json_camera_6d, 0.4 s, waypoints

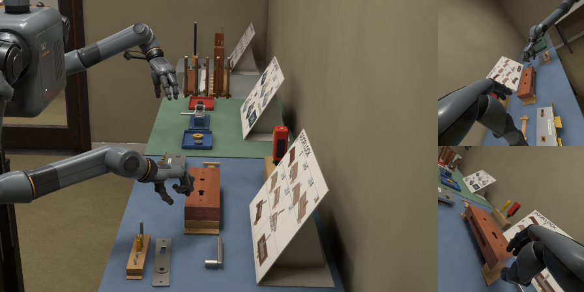R -116 136 1564, 26 80 54, 77 -51 39, 34, tips 17 22 124, 26 71 125, 6 73 125, -13 40 67. L -190 -179 1983, 15 96 22, -53 -11 84, 96, tips 17 10 122, 29 -104 124, 6 -104 125, -13 -40 66. Base. Camera 826, 3 -93 -37
{"right": {"position": [-0.116, 0.136, 1.564], "rotation": [-0.586, -0.313, 0.747, 0.767, -0.510, 0.388], "gripper": 0.034, "thumb": [0.017, 0.022, 0.124], "index": [0.026, 0.071, 0.125], "middle": [0.006, 0.073, 0.125], "ring": [-0.013, 0.040, 0.067]}, "left": {"position": [-0.190, -0.179, 1.983], "rotation": [-0.835, 0.243, -0.493, -0.529, -0.108, 0.842], "gripper": 0.096, "thumb": [0.017, 0.010, 0.122], "index": [0.029, -0.104, 0.124], "middle": [0.006, -0.104, 0.125], "ring": [-0.013, -0.040, 0.066]}, "base": [0.000, 0.000, 0.000]}

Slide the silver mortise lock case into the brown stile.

{"right": {"position": [-0.115, 0.137, 1.563], "rotation": [-0.589, -0.315, 0.744, 0.766, -0.510, 0.391], "gripper": 0.020, "thumb": [0.017, 0.028, 0.123], "index": [0.026, 0.065, 0.124], "middle": [0.006, 0.066, 0.124], "ring": [-0.013, 0.040, 0.066]}, "left": {"position": [-0.192, -0.080, 1.979], "rotation": [-0.893, 0.268, -0.361, -0.422, -0.226, 0.878], "gripper": 0.096, "thumb": [0.017, 0.010, 0.122], "index": [0.029, -0.105, 0.125], "middle": [0.006, -0.104, 0.125], "ring": [-0.013, -0.040, 0.067]}, "base": [0.000, 0.000, 0.000]}
